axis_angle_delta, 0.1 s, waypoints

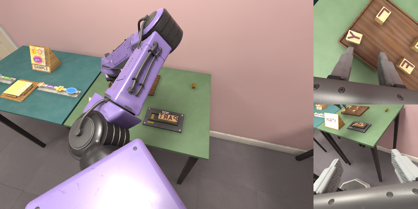R 336 -188 1110, 13 90 -42, 98 -17 -6, 94. L 262 711 915, 20 49 -85, 93 -37 0, 47. Base. Head 56 52. Camera 93 61 1493, 34 51 -79, 83 -56 0

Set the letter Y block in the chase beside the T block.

right position: -0.1 0.1 0.0; rotation: -0.94 -0.25 0.24 0.1
left position: -1.5 4.8 -1.5; rotation: 0.02 0.01 -1.00 8.5
base: 0.0 0.0 0.0
head: -0.1 0.0
